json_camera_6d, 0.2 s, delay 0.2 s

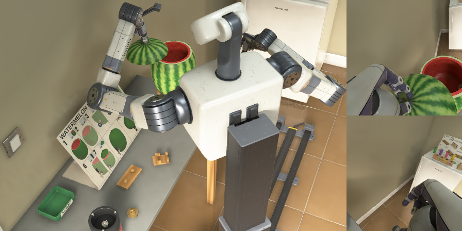R 298 -284 2101, -37 54 75, 11 -78 62, 25, tips 15 19 124, 15 75 126, 6 43 74, -10 40 66, -21 39 59. L -114 -308 1910, 27 67 69, 26 64 -73, 3, tips 15 -36 124, 24 -52 125, 6 -57 125, -10 -43 56, -22 -42 51. Base. Camera 1593, -5 -71 -70
{"right": {"position": [0.298, -0.284, 2.101], "rotation": [-0.923, -0.309, -0.231, 0.106, -0.780, 0.617], "gripper": 0.025, "thumb": [0.015, 0.019, 0.124], "index": [0.015, 0.075, 0.126], "middle": [0.006, 0.043, 0.074], "ring": [-0.010, 0.040, 0.066], "little": [-0.021, 0.039, 0.059]}, "left": {"position": [-0.114, -0.308, 1.910], "rotation": [0.927, -0.374, 0.002, 0.259, 0.638, -0.726], "gripper": 0.003, "thumb": [0.015, -0.036, 0.124], "index": [0.024, -0.052, 0.125], "middle": [0.006, -0.057, 0.125], "ring": [-0.010, -0.043, 0.056], "little": [-0.022, -0.042, 0.051]}, "base": [0.000, 0.000, 0.000]}

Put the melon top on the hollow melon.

{"right": {"position": [0.299, -0.284, 2.102], "rotation": [-0.922, -0.310, -0.234, 0.106, -0.780, 0.617], "gripper": 0.025, "thumb": [0.015, 0.019, 0.124], "index": [0.015, 0.076, 0.125], "middle": [0.006, 0.043, 0.074], "ring": [-0.010, 0.040, 0.065], "little": [-0.020, 0.038, 0.059]}, "left": {"position": [-0.041, -0.359, 1.974], "rotation": [0.902, -0.416, 0.110, 0.372, 0.623, -0.688], "gripper": 0.000, "thumb": [0.017, -0.055, 0.117], "index": [0.022, -0.044, 0.122], "middle": [0.006, -0.047, 0.120], "ring": [-0.010, -0.043, 0.056], "little": [-0.021, -0.042, 0.051]}, "base": [0.000, 0.000, 0.000]}
